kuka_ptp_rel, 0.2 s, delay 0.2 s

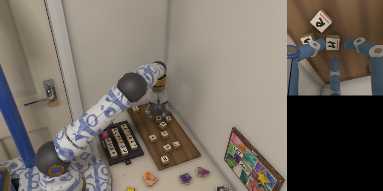R joints -8 53 47 80 -42 65 -76, 508 314 49, 1 -2 -100, -73 68 -2, 37, tips 0 -27 147, 23 13 146, -23 13 147. Torso joints 498. Camera 203 -620 934, 19 76 -62, 97 -25 -1

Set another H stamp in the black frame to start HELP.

PTP_REL {A1 0.03, A2 -0.08, A3 0.00, A4 0.09, A5 -0.09, A6 -0.27, A7 0.14}
